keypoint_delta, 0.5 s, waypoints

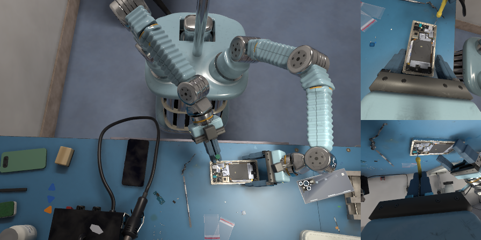R 119 832 176, 32 56 -76, 92 -1 39, 8. L 238 907 146, -75 67 -2, -3 0 100, 77. Camera 930, 1 94 34, 100 -1 0

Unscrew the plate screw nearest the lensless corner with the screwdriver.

R472503479563503534543503539 L500500500500499490499500510
